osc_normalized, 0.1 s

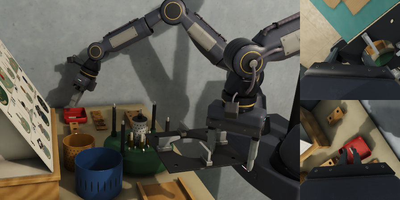R 644 -431 65, 43 0 -90, -45 -87 -21, 18. L 358 252 181, -1 0 -100, 72 -69 0, 75. Base. Camera 720 825 546, -27 -90 -35, -96 27 5

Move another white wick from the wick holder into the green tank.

[-0.083, 0.019, 0.042, 0.000, 0.043, 0.002, 0.68, 0.000, 0.000, 0.000, 0.000, 0.000, 0.000, -0.18, 0.000, 0.000, 0.000]
